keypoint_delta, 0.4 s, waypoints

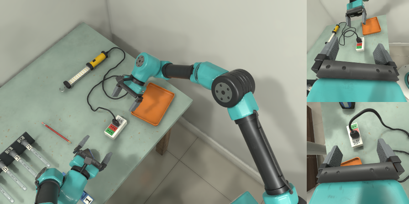R -96 1114 573, -51 63 -59, -73 4 68, 94. L -180 1037 339, 41 21 89, 77 45 -45, 94. Camera 1240, 2 89 46, 100 -3 0

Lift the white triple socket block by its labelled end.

R482541489533510503509498473
